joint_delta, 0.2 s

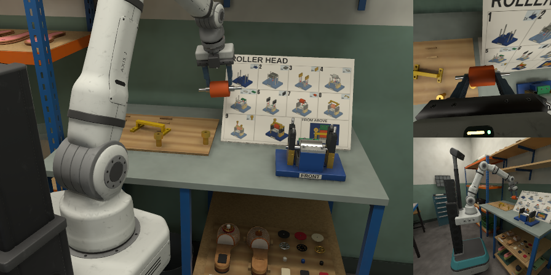R joints 2 19 98 0 43 -19, 647 -16 208, 34 -1 -94, 27 -96 10, 60. Torso joints 417. Base. Camera -446 -480 547, 83 38 -41, 42 -91 1

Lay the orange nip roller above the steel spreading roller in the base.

R553487502496514451490 B500500500
